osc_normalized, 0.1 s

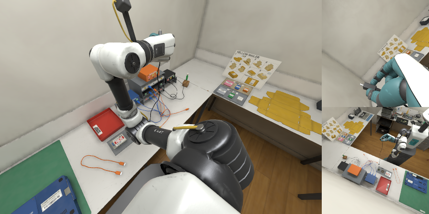R 333 -406 627, 70 -71 -11, -71 -70 0, 1, tips 17 36 124, 17 58 125, 7 46 63, -10 43 56, -22 42 50. Base. Head -50 48. Camera 43 -64 748, 43 -51 -75, -77 -64 0

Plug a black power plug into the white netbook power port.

[0.001, -0.003, -0.001, 0.000, 0.000, 0.000, 1.00, 0.000, 0.000, 0.000, 0.000, 0.000, 0.000, 0.000, 0.000, 0.000, 0.000, 0.000, 0.000, 0.000, 0.000, 0.000, -0.017, -0.108, -0.023, 0.000, 0.000]
